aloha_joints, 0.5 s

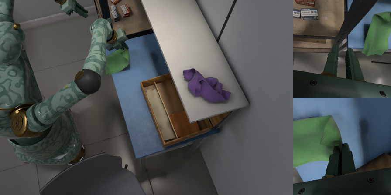R joints 139 7 -114 83 -110 82 -32, 659 -15 123, 46 -5 -89, 88 -11 46, 3. L joints 139 62 -92 126 -115 87 23, 546 208 203, 55 -24 -80, -34 -94 5, 14. Torso joints 129. Base. Camera 437 -703 1144, 18 35 -92, 89 -45 0
[2.422, 1.088, -1.604, 2.203, -2.014, 1.521, 0.402, 0.13, 2.425, 0.116, -1.995, 1.443, -1.915, 1.428, -0.557, 0.03, 0.129, 0.000, 0.000, 0.000]

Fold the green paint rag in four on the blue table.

[2.422, 1.088, -1.604, 2.203, -2.014, 1.521, 0.402, 0.13, 2.399, 0.101, -2.005, 1.375, -1.922, 1.407, -0.590, 0.01, 0.129, 0.000, 0.000, 0.000]
